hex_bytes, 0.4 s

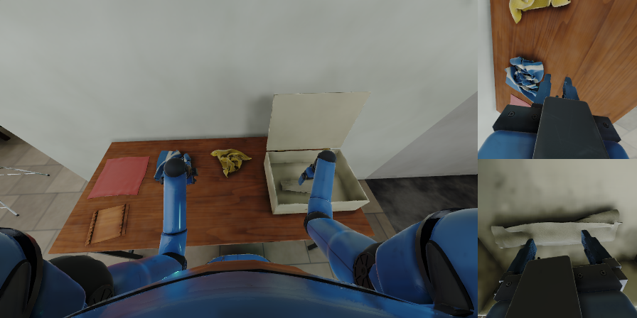R 398 803 436, -1 100 0, 100 1 9, 92. L -228 681 396, -1 93 37, 21 37 -91, 27. Base. Camera 874, 0 80 60, 100 0 0

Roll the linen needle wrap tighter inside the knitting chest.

85C80187C80080080006B800800800800800800B78800800800
